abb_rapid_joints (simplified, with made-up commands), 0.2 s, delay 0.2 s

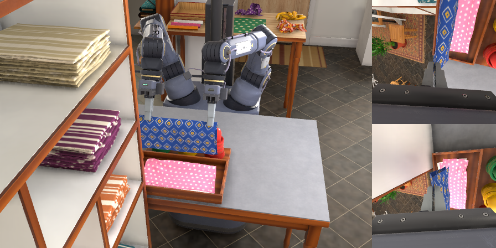R joints -21 42 -6 46 -23 72 107, 670 -125 251, 44 0 -90, -90 0 -44, 2. L joints -17 46 16 43 -41 77 -64, 669 83 252, 44 0 -90, -90 0 -44, 2. Torso joints 399. Base. Camera 1716 233 940, -82 -18 -55, -20 98 -2
T_ROB_R: MoveAbsJ [-21.5,42.3,-5.7,46.2,-22.9,72.5,106.5], v10, fine, tool0;
T_ROB_R: g_MoveTo 2.2;
T_ROB_L: MoveAbsJ [-16.9,45.9,15.8,43.2,-40.5,77.4,-64.0], v10, fine, tool0;
T_ROB_L: g_MoveTo 2.4;
Set_torso [398.6];
Set_base [0.0,0.0,0.0];

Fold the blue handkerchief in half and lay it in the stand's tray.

T_ROB_R: MoveAbsJ [-18.8,49.0,-6.3,43.0,-23.2,63.8,105.9], v200, fine, tool0;
T_ROB_R: g_MoveTo 5.4;
T_ROB_L: MoveAbsJ [-15.2,52.5,14.4,39.5,-42.5,69.2,-64.9], v200, fine, tool0;
T_ROB_L: g_MoveTo 5.2;
